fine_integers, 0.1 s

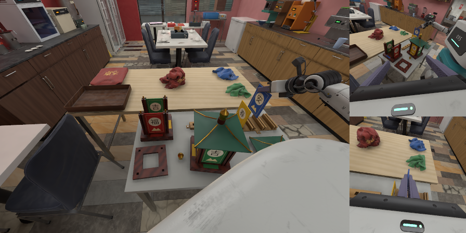R 368 -726 253, 68 -39 -62, -48 -88 3, 4. L 415 236 436, 5 -90 -44, -94 -20 29, 128. Base. Head -32 45. Camera 139 -43 608, 60 -37 -71, -53 -85 0
36762,-72633,25260,25508,-6332,12328,373,41466,23608,43590,17619,-11828,8058,12800,0,0,0,-5569,7873

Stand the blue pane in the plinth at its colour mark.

37746,-71242,30259,25500,-6335,12339,0,41467,23626,43574,17619,-11828,8061,12800,10,5,2,-5541,7875
